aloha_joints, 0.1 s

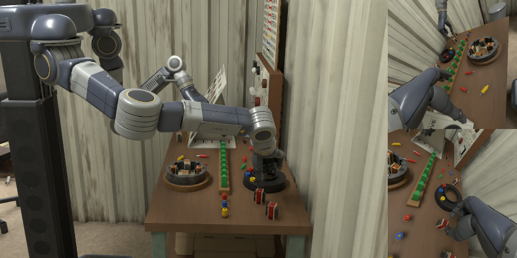R joints 33 74 -92 50 113 -59 -66, 612 -166 75, 0 0 -100, 33 94 0, 14, tips 15 26 124, 15 67 125, 6 44 74, -10 40 66, -22 38 59. L joints 19 11 -4 119 34 -106 -43, 397 185 121, 0 0 -100, -71 71 -1, 96, tips 15 12 123, 21 -106 124, 4 -106 125, -13 -107 122, -28 -104 102. Torso joints 559. Base. Camera 489 -1177 583, -6 94 -33, 100 6 -1
[0.335, 0.185, -0.073, 2.080, 0.591, -1.844, -0.759, 1.00, 0.015, 0.012, 0.123, 0.021, -0.106, 0.124, 0.004, -0.106, 0.125, -0.013, -0.107, 0.122, -0.028, -0.104, 0.102, 0.582, 1.299, -1.604, 0.865, 1.976, -1.031, -1.152, 0.15, 0.015, 0.026, 0.124, 0.015, 0.067, 0.125, 0.006, 0.044, 0.074, -0.010, 0.040, 0.066, -0.022, 0.038, 0.059, 0.559, 0.000, 0.000, 0.000]

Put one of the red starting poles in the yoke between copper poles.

[0.335, 0.185, -0.073, 2.079, 0.591, -1.844, -0.759, 1.00, 0.015, 0.012, 0.123, 0.021, -0.106, 0.124, 0.004, -0.106, 0.125, -0.013, -0.107, 0.122, -0.028, -0.104, 0.102, 0.579, 1.296, -1.605, 0.860, 1.974, -1.028, -1.155, 0.15, 0.015, 0.025, 0.124, 0.015, 0.068, 0.125, 0.007, 0.044, 0.073, -0.010, 0.040, 0.065, -0.021, 0.039, 0.059, 0.559, 0.000, 0.000, 0.000]
